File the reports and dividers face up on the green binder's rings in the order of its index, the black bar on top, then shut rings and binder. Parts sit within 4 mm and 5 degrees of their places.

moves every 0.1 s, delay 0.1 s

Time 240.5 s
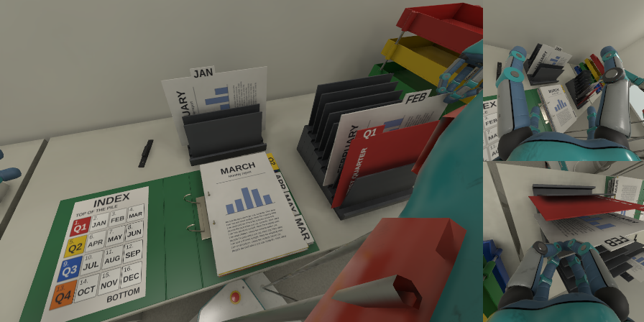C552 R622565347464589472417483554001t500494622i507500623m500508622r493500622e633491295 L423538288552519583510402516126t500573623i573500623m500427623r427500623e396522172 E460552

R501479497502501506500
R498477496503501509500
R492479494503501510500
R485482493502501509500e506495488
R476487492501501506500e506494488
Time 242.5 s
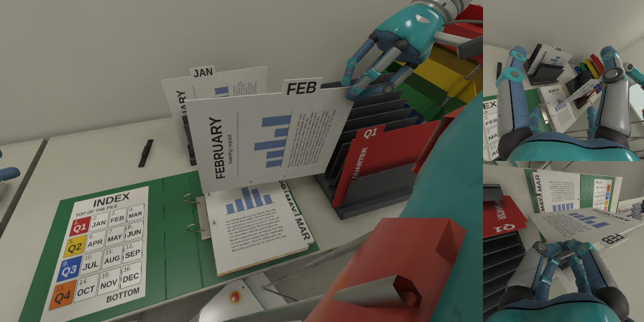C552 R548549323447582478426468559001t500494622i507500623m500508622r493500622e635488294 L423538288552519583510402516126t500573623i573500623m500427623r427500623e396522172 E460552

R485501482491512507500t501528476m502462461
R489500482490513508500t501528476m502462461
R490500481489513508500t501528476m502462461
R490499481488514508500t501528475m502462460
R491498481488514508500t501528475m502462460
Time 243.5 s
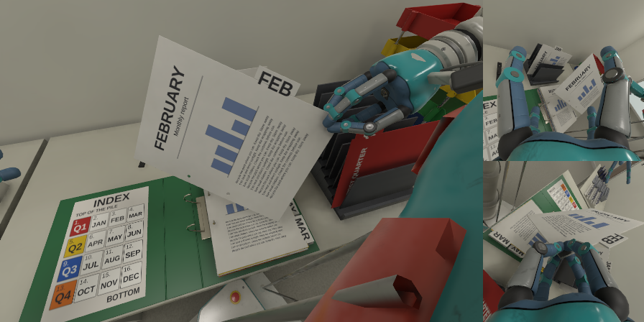C552 R534550303418555483470486594001t500494622i507500623m500508622r493500622e636500275 L423538288552519583511402516126t500573623i573500623m500427623r427500623e396522172 E460552

R493503481488513508500t501528475m502462460
R494505481489512508500t501528475m502462460
R494509482489512508500t501528475m502462460
R495512483488512508500t501528475m502462460
R497515483488512508500t501528476m502462460
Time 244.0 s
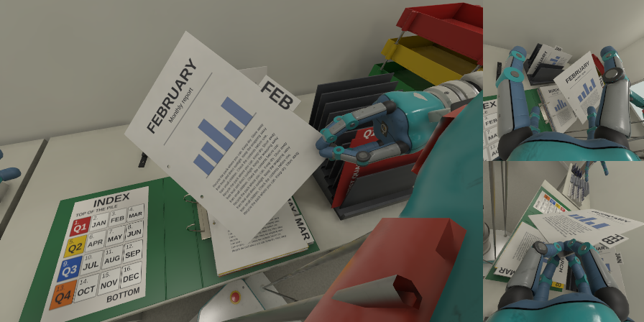C552 R530554293408539494497507600001t500494622i507500623m500508622r493500622e632508253 L423538288552519583510402516126t500573623i573500623m500427623r427500623e396522172 E460552

R498518484488512508500t501528476m502462460
R499522484488512508500t501528476m502462460r538501461
R501526486489512509500t501528475i463501459m502462460
R503531487489512509500t501528476i464501461m503462460
R504534488489512509500t502528475i463501460m503462460
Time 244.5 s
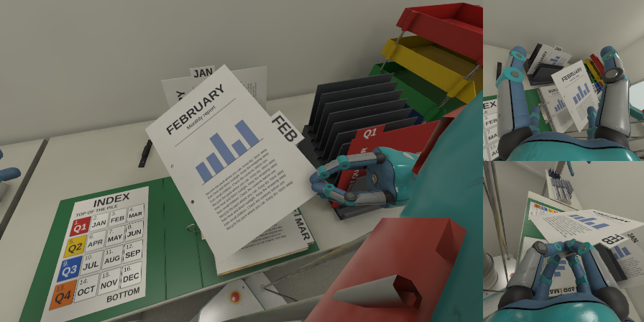C552 R529566286404526507515528595001t500494622i507500623m500508622r493500622e624514236 L423538288552519583510402516126t500573623i573500623m500427623r427500623e396522172 E460552

R505537488488512509500t502528476i464501461m503462460
R507539490488511509500t502528475i463501460m503462460
R508540492490510509500t502528475i463501459m503462460
R508541493491509509500t502528475i463501460m503462460
R506536494492508507500t502528475m503462460
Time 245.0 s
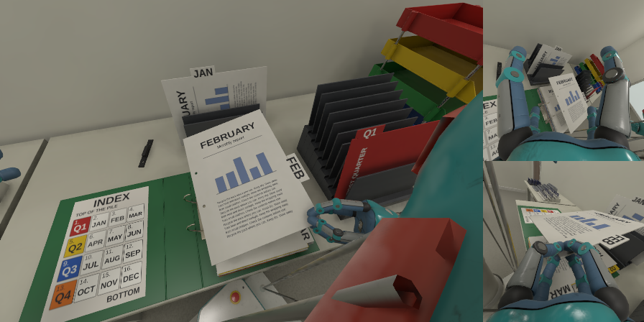C552 R533589281404512524527553581001t500494622i506500623m500508622r493500622e604526226 L423538288552519583511402516126t500573623i573500623m500427623r427500623e396522172 E460552

R504530496494506505500t502528475m503462459
R503521498497503503500t502528475m503462460
R501514499t502528475m503462460
R500507499t502528476i464501461m503462460
R500502500t502528475i463501460m503462459
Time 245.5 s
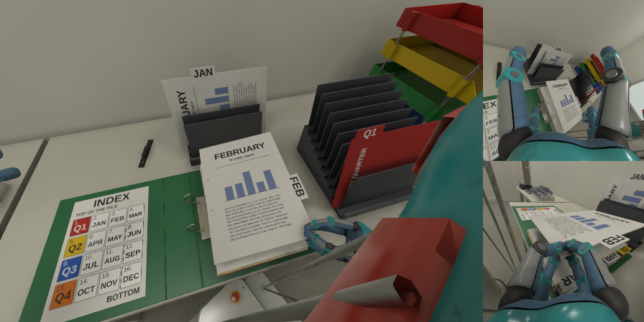C552 R534600279405510529529559575001t500494622i506500623m500508622r493500622e597532229 L423538288552519583511402516126t500573623i573500623m500427623r427500623e396522172 E460552

Rt502528476m503462460r537501462
R501499500t502528475m503462460
Rt502528475i464501461m503462460
Rt502528475m503462460r537501462
Rt502528475i463501460m503462459r537501462
R500499500t502528475m503462460r537501462
R500500500500499501500t502528475m503462459r537501462
R500501499t502528475i464501461m503462459r537501462
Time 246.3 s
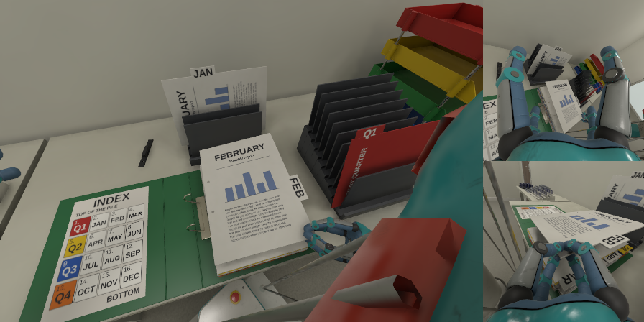C552 R535601280405510529529559575001t500494622i506500623m500508622r493500622e597532230 L423538288552519583510402516126t500573623i573500623m500427623r427500623e396522172 E460552

R501501499499498500500t502528475i464501461m503462459r537501462
R501501499499498500500t502528475m503462459r537501462
R501502499499498500500t502528475i463501460m503462459
R500503499t502528475m503462459
R500504499500499500500t502528475m503462459
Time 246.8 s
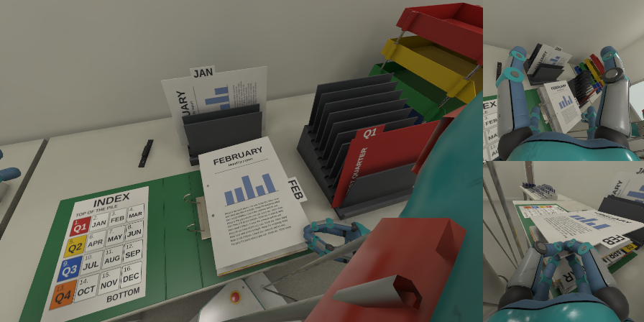C552 R535603279404512525527561575001t500494622i506500623m500508622r493500622e598533232 L423538288552519583510402516126t500573623i573500623m500427623r427500623e396522172 E460552

R500503500t502528475i464501461m503462459
R500501500t502528475i464501461m503462459r537501463
Rt502528475i464501461m503462459r537501463
Rt502528475i463501460m503462459r537501463
Rt502528475i463501460m503462459r537501463
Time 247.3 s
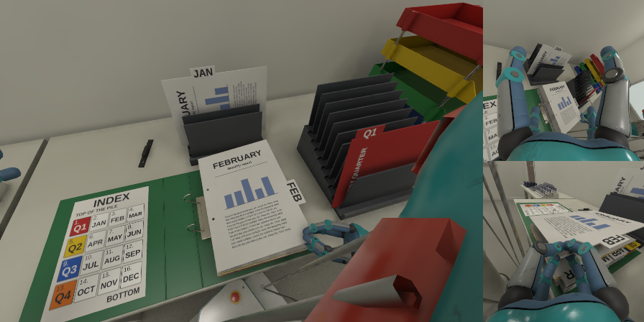C552 R535604279404512525527561575001t500494622i507500623m500508622r493500622e597533233 L423538288552519583510402516126t500573623i573500623m500427623r427500623e396522172 E460552

Rt502528475i464501461m503462459r537501463
Rt502528475m503462459r537501463
Rt502528475i464501461m503462459r537501463
R500499500t502528475m503462459r537501463
R500500500500499501500t502528475m504462459r537501463
R500501500t502528475m504462459r537501463
R500502500t502528475m504462459
R500503500501500501500t502528475m504462459
R500505499t502528475i463501461m504462459r536501464
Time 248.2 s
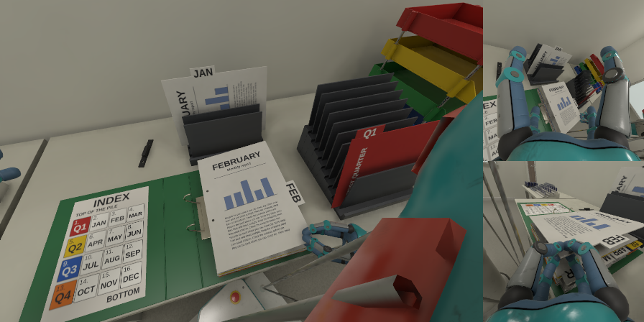C552 R535606279404512524526561575001t500494622i507500623m500508622r493500622e597535234 L423538288552519583510402516126t500573623i573500623m500427623r427500623e396522172 E460552

R500506500t502528475i463501461m504462459r536501464
R500507500t502528475i464501461m504462459r536501464
R500507500t502528475i464501462m504462459r536501464
R500504500t502528475i464501462m504462459r536501464
Rt502528475i463501461m504462459r536501464
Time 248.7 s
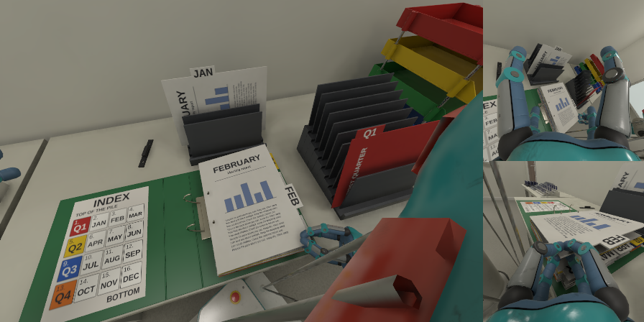C552 R535610279404511524526561575001t500494622i507500623m500508622r493500622e594537237 L423538288552519583510402516126t500573623i573500623m500427623r427500623e396522172 E460552

Rt502528475i463501461m504462459r536501464
Rt502528475i463501461m504462459r536501464
R500499500500500500500t502523482i470501473m504467471r530501475
Rt501508495i488500493m502487492r512500493
Rt500499500i501500500m500501500r499500500
Rt500498500i502500500m500502500r498500500
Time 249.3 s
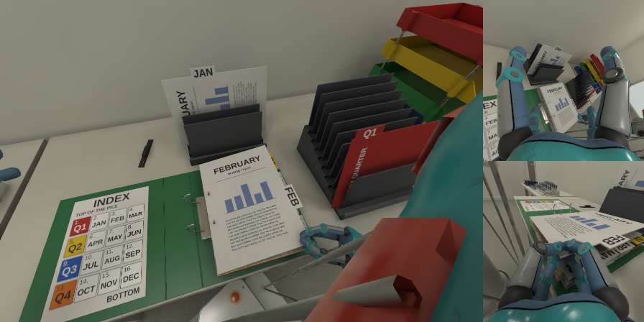C552 R535610279404512524526561575002t500493622i507500623m500509622r492500623e594537237 L423538288552519583510402516126t500573623i573500623m500427623r427500623e396522172 E460552

Rt500497500i503500500m500503500r497500500
hold
Ri502500499
Rt500499499m500501499r499500499
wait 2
Rt500501500
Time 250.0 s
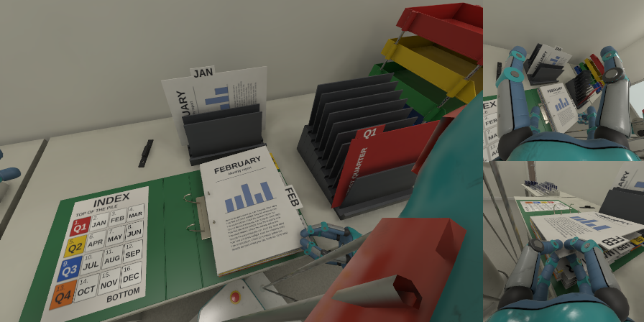C552 R535610279404511524526561575010t500489621i511500622m500513622r488500622e594537237 L423538288552519583510402516126t500573623i573500623m500427623r427500623e396522172 E460552

hold
hold
R503498498
R507498496
R514499493m500499500
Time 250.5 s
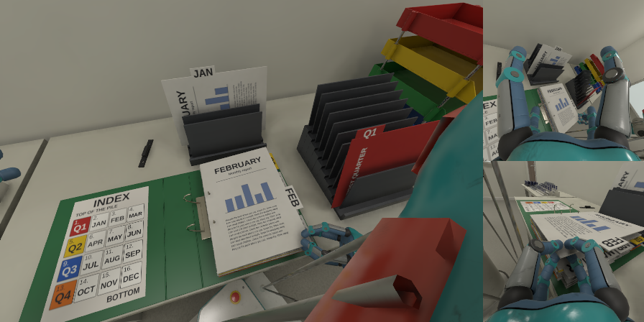C552 R536610279404511524526561575010t500490622i511500622m500514622r488500622e594537237 L423538288552519583510402516126t500573623i573500623m500427623r427500623e396522172 E460552

R518498491t500499500i501500500m500500501r499500500
R517493491502499499500m500500501e513491494
R511487493503498497500t500497500i504500500m500501500r497500500e516487489
R501478496505496494500t500496501i504500501m500501500r497500501e518482483
R491469500508494492500t500495501i504500501m500502500r497500501
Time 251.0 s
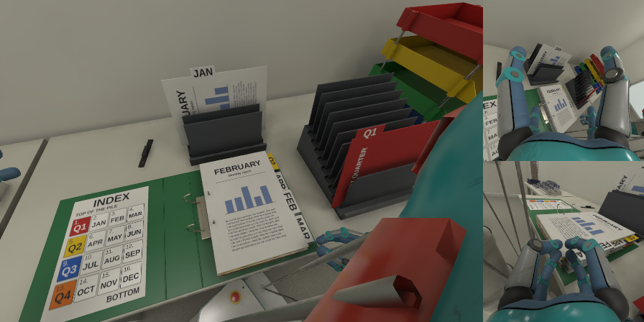C552 R543606275403514522526558577012t500488622i513500622m500514623r486500622e600533234 L423538288552519583511402516126t500573623i573500623m500427623r427500623e396522172 E460552

R482462505510492491500i503500501
R476457509510491490500
R475455512510490489500m500501500r499500500
R477454515511490490500
R479454519511489491500
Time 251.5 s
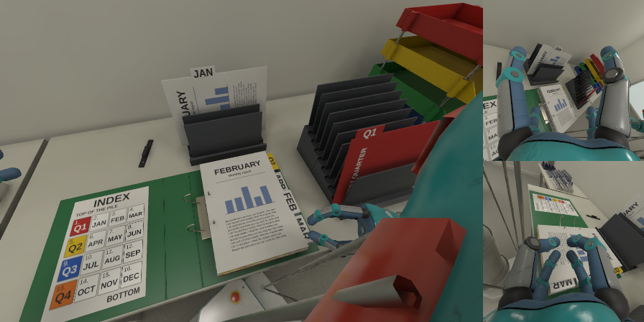C552 R531583279405531510521535591019t500484623i516500623m500516623r484500623e615519230 L423538288552519583510402516126t500573623i573500623m500427623r427500623e396522172 E460552

R481456522510488491500
R483458526510488491500
R486460530510488492500
R490463533509488492500
R493466537509487492500
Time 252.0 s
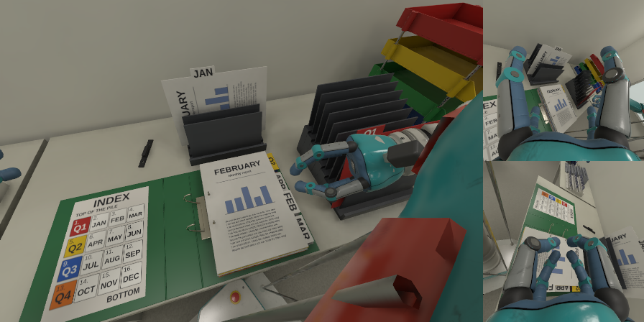C552 R523563292410544498505516599019t500484623i516500623m500516623r484500623e628514254 L423538288552519583510402516126t500573623i573500623m500427623r427500623e396522172 E460552

R496471540509486493500
R498475543508486493500
R500479546508486493500
R501481548509486493500
R501485549509486494500
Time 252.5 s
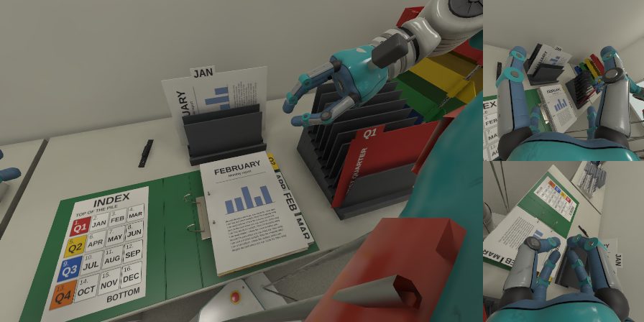C552 R522550315420558484481501598019t500484623i516500623m500516623r484500623e629508286 L423538288552519583510402516126t500573623i573500623m500427623r427500623e396522172 E460552

R502488549509486494500
R503491550509486494500
R502493551509486494500
R502496550509486493500
R502499550510486493500
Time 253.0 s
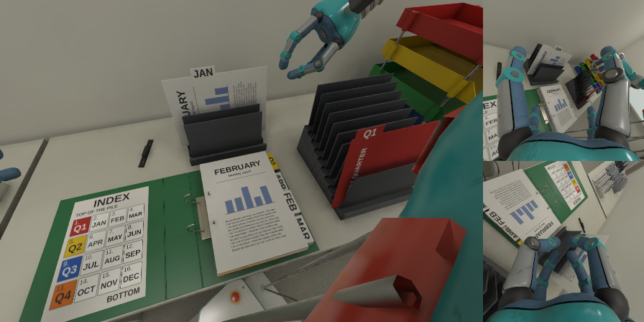C552 R524545345435572475453488587019t500484623i516500623m500516623r484500623e616502314 L423538288552519583510402516126t500573623i573500623m500427623r427500623e396522172 E460552

R501501550510486494500
R500503550509486494500
R499506550509486493500
R498508550510487493500
R497510548510487494500
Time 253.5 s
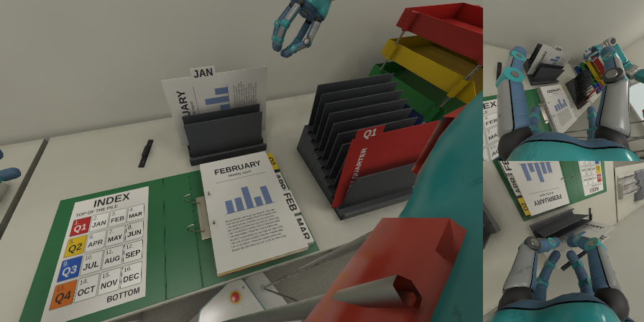C552 R525548370450582473432482571019t500484623i516500623m500516623r484500623e600501327 L423538288552519583511402516126t500573623i573500623m500427623r427500623e396522172 E460552

R496512544509488495500
R495513535508490495500
R495513525506493496500
R497510513504496498500
R498506505
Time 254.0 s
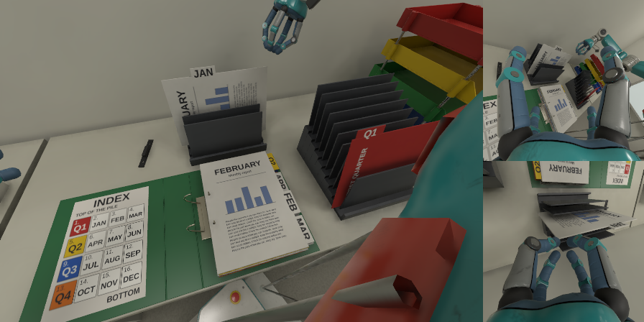C552 R523555390463590476418480554019t500484623i516500623m500516623r484500623e576499338 L423538288552519583510402516126t500573623i573500623m500427623r427500623e396522172 E460552

R499503501
R500500500501500500500
hold
hold
R499502498
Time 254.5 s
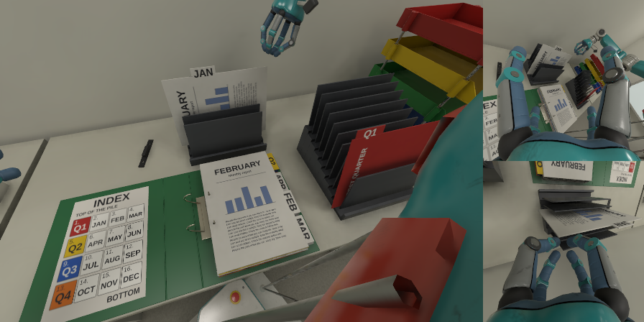C552 R522556390463590477418480553019t500484623i516500623m500516623r484500623e575499338 L423538288552519583510402516126t500573623i573500623m500427623r427500623e396522172 E460552

R496507497
R493513496501500499500
R491516496
R492516495
R493515495
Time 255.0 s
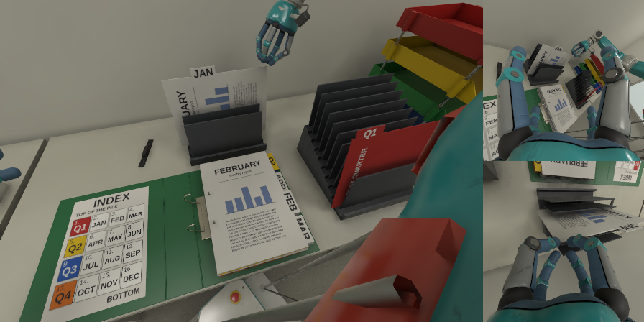C552 R519563389464590478418480553019t500484623i516500623m500516623r484500623e572503337 L423538288552519583510402516126t500573623i573500623m500427623r427500623e396522172 E460552

R496513496
R498510496500499500500
R500506497
R500503498
R501501498
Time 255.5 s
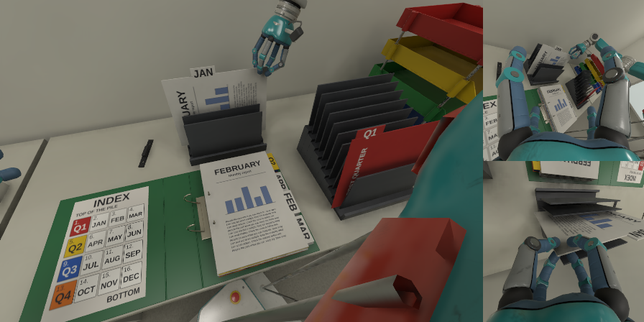C552 R517569387464590477417480552019t500484623i516500623m500516623r484500623e570505336 L423538288552519583510402516126t500573623i573500623m500427623r427500623e396522172 E460552

hold
hold
R500498500t500503500i496500500m500497500r504500500
Rt500504500i495500500m500496500
Rr504500500
Rt500504500i495500500m500496500r505500500
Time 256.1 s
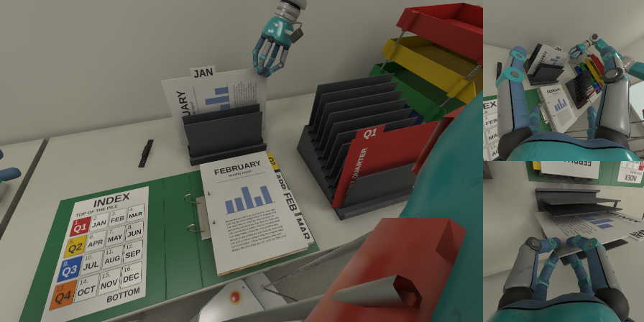C552 R517569387464590477417480552014t500486623i513500623m500514623r486500623e570505336 L423538288552519583510402516126t500573623i573500623m500427623r427500623e396522172 E460552

Rt500504500i495500500m500496500r505500500
Rt500504500i495500500m500496500r505500500
Ri494500500m500495500r505500500
Rt500505497i491500495m500491495r509500495
Rt500517488i474500480m500475481r525500481
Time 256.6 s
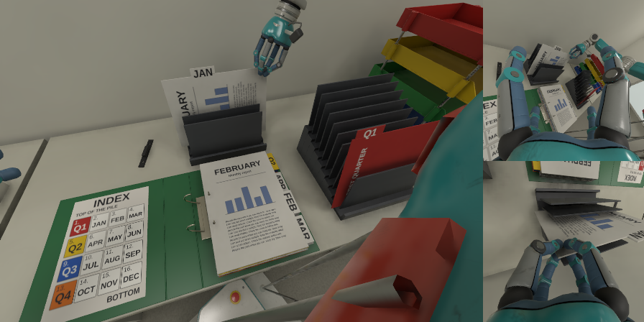C552 R517569387464590477417480552007t500490623i509500624m500510624r491500624e570505336 L423538288552519583510402516126t500573623i573500623m500427623r427500623e396522172 E460552

Rt500527478i463500462m500463464r537500463
Rt500528475i462500457m500462460r538500459
Rt500526477i462500458m500463462r537500461
Rt500526478i462500459
Rt500525479
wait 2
R500496499
R500493499501501500500
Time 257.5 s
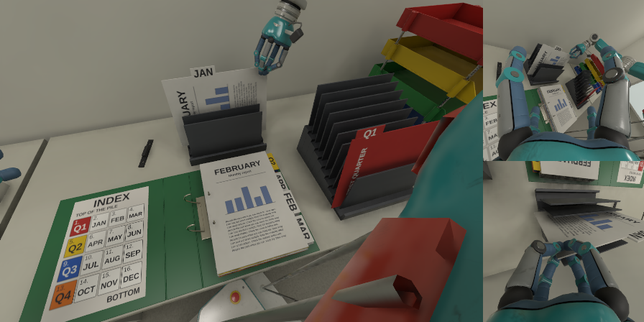C552 R517569387464590477417480552001t500493621i507500623m500508622r493500622e570505336 L423538288552519583510402516126t500573623i573500623m500427623r427500623e396522172 E460552

R501488499501501501500
R502482499501501503500
R502475499501501506500
R502470499501502509500
R502463499502502510500
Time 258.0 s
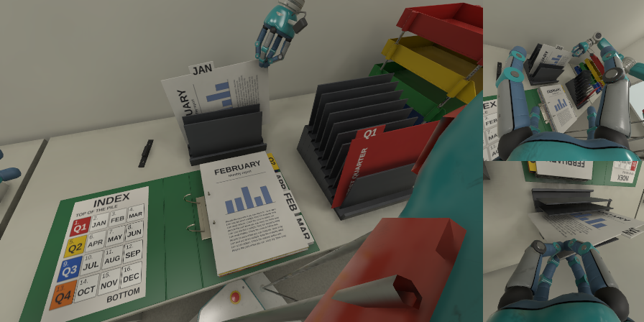C552 R518560387458588479419474553001t500493621i507500623m500508622r493500622e578504335 L423538288552519583510402516126t500573623i573500623m500427623r427500623e396522172 E460552

R502457497503501509500
R502454494503501506500
R501456490502502505500e524486498
R500467484499504505500i462500458e524490495
R500477476496507506500
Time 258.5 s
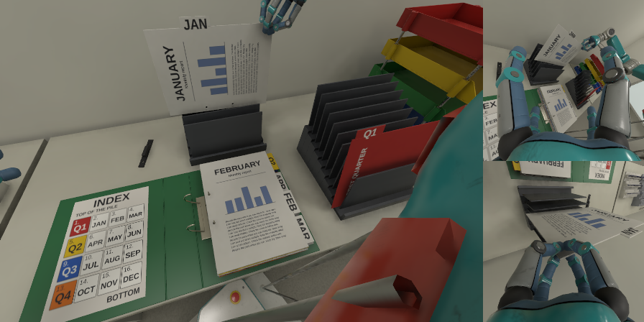C552 R517539383447583485425462555001t500493621i507500623m500508622r493500622e592498334 L423538288552519583510402516126t500573623i573500623m500427623r427500623e396522172 E460552

R501488468492510507500
R501496463490511508500
R501500459488511509500
R501501457488511509500
R502502455488512508500t500524480i462500457
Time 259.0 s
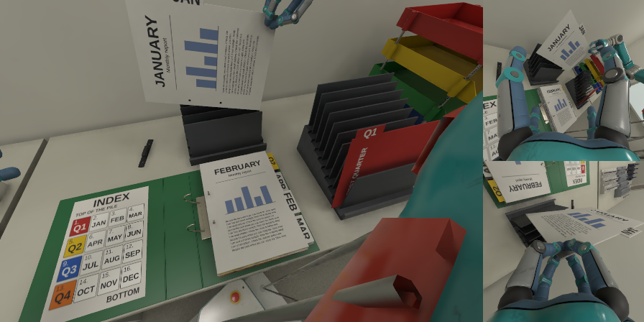C552 R517535364434573483442464573001t500493621i507500623m500508622r493500622e607502322 L423538288552519583510402516126t500573623i573500623m500427623r427500623e396522172 E460552

R503502454488512508500
R503503453488511509500
R504505452488511509500
R504507451487511509500
R504508451487511509500
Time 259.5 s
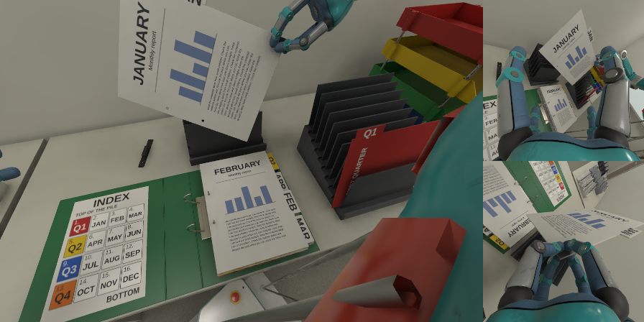C552 R517537341422560485463474589001t500493621i507500623m500508622r493500622e619506308 L423538288552519583510402516126t500573623i573500623m500427623r427500623e396522172 E460552

R503510452488511508500
R503513453488511508500
R504516454488511508500
R504518456488511508500
R504520458487511508500
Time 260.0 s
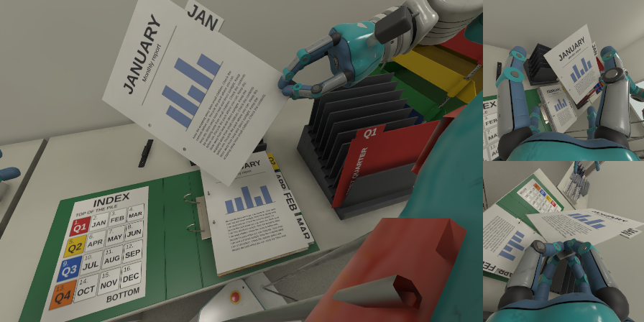C552 R519545313410543491487495599001t500493621i507500623m500508622r493500622e628513277 L423538288552519583510402516126t500573623i573500623m500427623r427500623e396522172 E460552

R504522461488511508500
R504526463488511508500t500524481i462501456m501463461
R505528465488511508500
R507530469488511508500
R508532472488511508500
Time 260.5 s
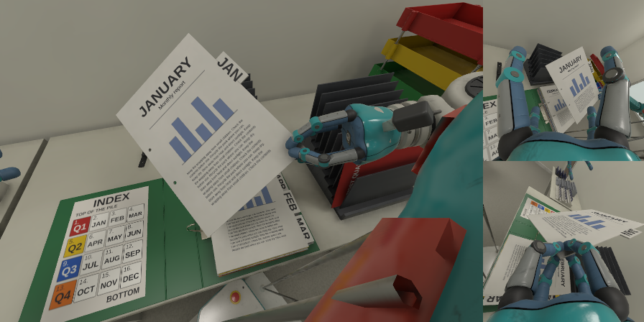C552 R521559293404529502508518598001t500493621i507500623m500508622r493500622e623518245 L423538288552519583510402516126t500573623i573500623m500427623r427500623e396522172 E460552

R509535476488511509500
R511537479488511509500
R513538482488511508500
R515540485488511508500
R516541489489510508500
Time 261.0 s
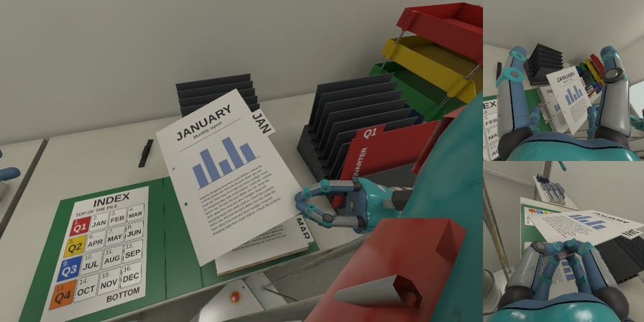C552 R526577283403518516522540589001t500493621i507500623m500508622r493500622e611522228 L423538288552519583510402516126t500573623i573500623m500427623r427500623e396522172 E460552

R516540493490509508500
R514535496492507506500
R511529497495505504500
R506521498497503503500
R502513499
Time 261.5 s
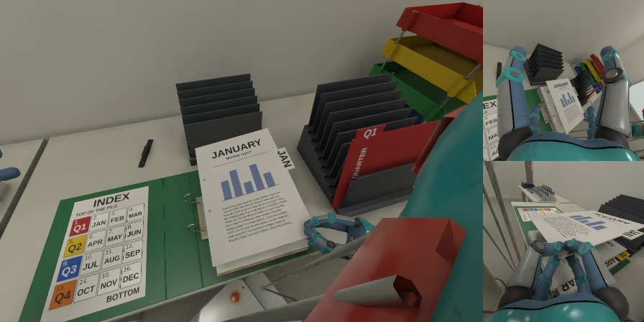C552 R534599279405510528529558576001t500493621i507500623m500508622r493500622e598531229 L423538288552519583511402516126t500573623i573500623m500427623r427500623e396522172 E460552

R501506500
R500502500i461501455m501463461r536501461
R500500500501500500500
R500499500
hold
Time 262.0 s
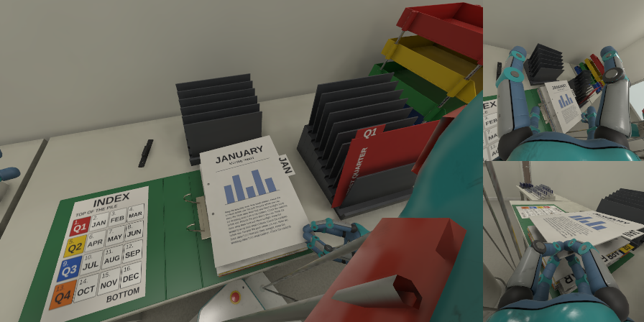C552 R534602279405510529529559576001t500493621i507500623m500508622r493500622e597532230 L423538288552519583511402516126t500573623i573500623m500427623r427500623e396522172 E460552

hold
R500499500
R500500500
R500500500500498500500
R500500500
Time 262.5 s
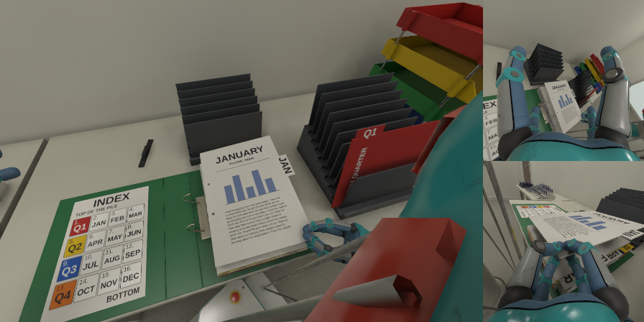C552 R534602280405511528529559576002t500493621i507500623m500508622r493500622e597533231 L423538288552519583510402516126t500573623i573500623m500427623r427500623e396522172 E460552

R500501500500498501500
R501502500500498501500
R500502500t501524482i461501455m501463461r536501461
R500503500501499500500
R500502500
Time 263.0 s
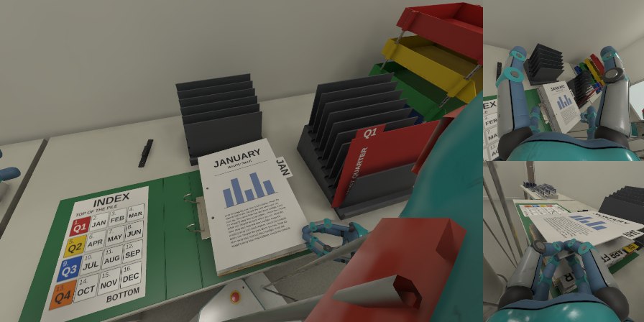C552 R534604279404511525526559576002t500493621i507500623m500508622r493500622e597534233 L423538288552519583510402516126t500573623i573500623m500427623r427500623e396522172 E460552

hold
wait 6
R500499500500500501500t501524481i461501454m501463461r536501461
R500500499
R501501499500499501500
R501501500
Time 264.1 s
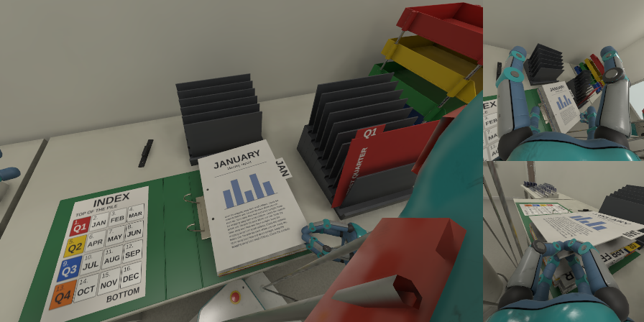C552 R535605279404511525526559576002t500493621i507500623m500508622r493500622e597534234 L423538288552519583510402516126t500573623i573500623m500427623r427500623e396522172 E460552

R500502500500500501500
R500503500
R500504499
R500505499
R500505500i461501453m501463461r536501461
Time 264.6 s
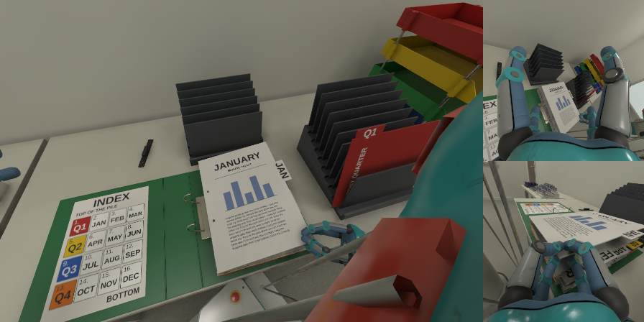C552 R535607279404511524526560576002t500493621i507500623m500508622r493500622e595536236 L423538288552519583510402516126t500573623i573500623m500427623r427500623e396522172 E460552

R500504500i461501453m501463461r536501461
R500502500i461501453m501463461r536501461
Ri461501453m501463461r536501461
Rt501523482i461501453m501463461r536501461
Rt501523482i461501453m501463461r536501461
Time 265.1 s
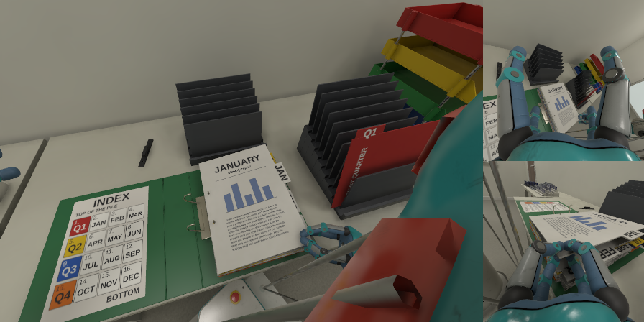C552 R535609279404511524526560576002t500493621i507500623m500508622r493500622e594537237 L423538288552519583510402516126t500573623i573500623m500427623r427500623e396522172 E460552

R500499500500500500500t501518487i466501467m501469473r530501473
Rt500507497i486500492m501488493r512500493
Rt500499500i501500500m500501500r499500500
Rt500498500i502500500m500502500r498500500
Rt500498500i503500500m500502500r498500500
Rt500499499
Rt500499499
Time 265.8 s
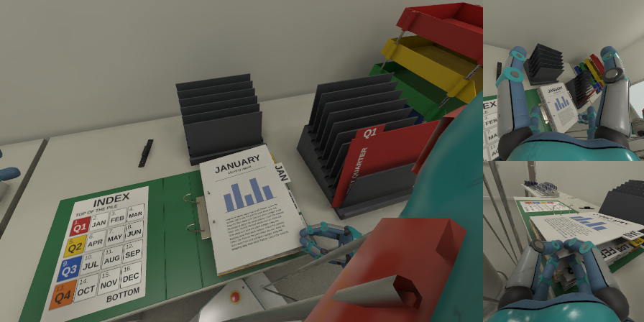C552 R535609280404511524526560576008t500490622i510500623m500511622r490500622e594537237 L423538288552519583510402516126t500573623i573500623m500427623r427500623e396522172 E460552

Rm500500499r500500499
hold
Rm500500499
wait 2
R503499498
R508498496
R515498493
R520497491t500499501i501500500m500501500r499500500
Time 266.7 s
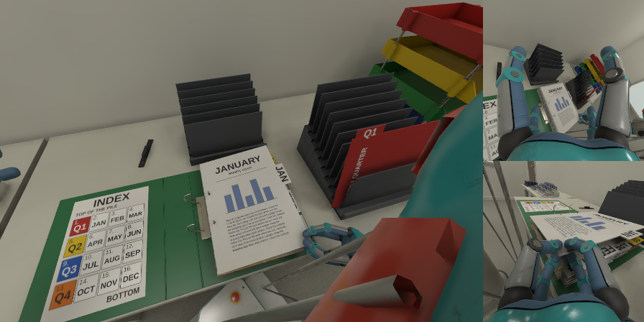C552 R538609278404511524526560576010t500489621i511500623m500512622r489500622e595536236 L423538288552519583510402516126t500573623i573500623m500427623r427500623e396522172 E460552

R526494493502498500500e516493502
R531488497504495499500t500498500i505500499m500502500r496500500e522490504
R535481502505491498500t500497501i505500500m500503501r496500501
R535474507507489498500t500497501m500503501r496500501
R536468510509487498500t500497501m500503501r497500501
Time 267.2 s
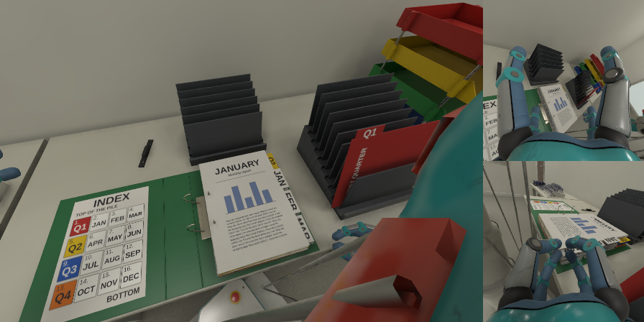C552 R553603277402512516519555581014t500486622i514500622m500514622r486500622e604532237 L423538288552519583511402516126t500573623i573500623m500427623r427500623e396522172 E460552

R537465511510485497500
R537463512510484497500
R537461512511484497500
R537461513511485497500
R536462513511485497500e528470519
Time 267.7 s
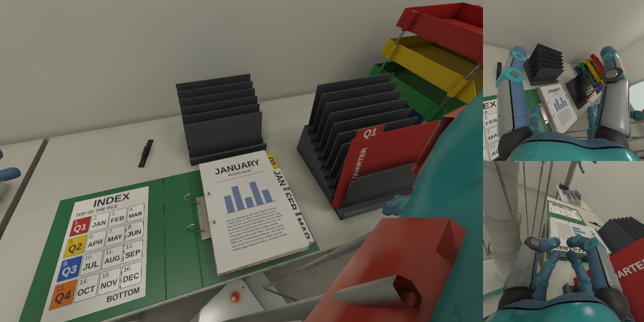C552 R575582283402518488495536593018t500484623i516500623m500516623r484500623e626515244 L423538288552519583510402516126t500573623i573500623m500427623r427500623e396522172 E460552

R534463515511485497500
R534463518511486497500
R533463520512486497500
R532465521513486496500
R530468524513487495500
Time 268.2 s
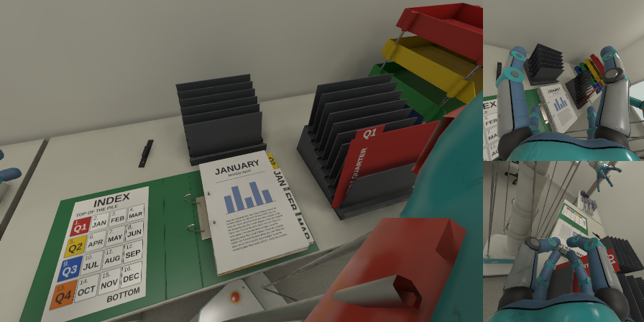C552 R593563292410530467471516594019t500484623i516500623m500516623r484500623e637499255 L423538288552519583510402516126t500573623i573500623m500427623r427500623e396522172 E460552

R529471526513488494500
R528474528513488494500
R527477529513488494500e507479526
R525481531513489493500
R524485532513489492500
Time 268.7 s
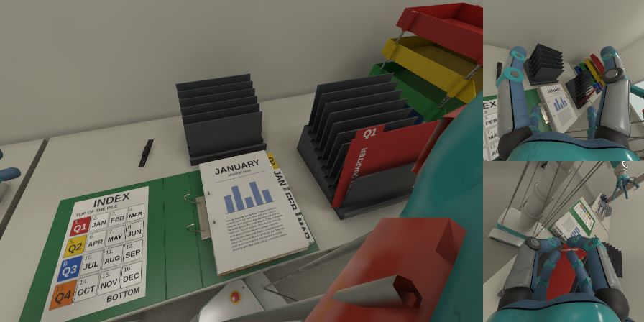C552 R609550308424549458451498587019t500484623i516500623m500516623r484500623e641487267 L423538288552519583510402516126t500573623i573500623m500427623r427500623e396522172 E460552

R523490532513489492500
R522493532513490492500
R521497532513490492500
R520501531513490491500
R518506530513490491500
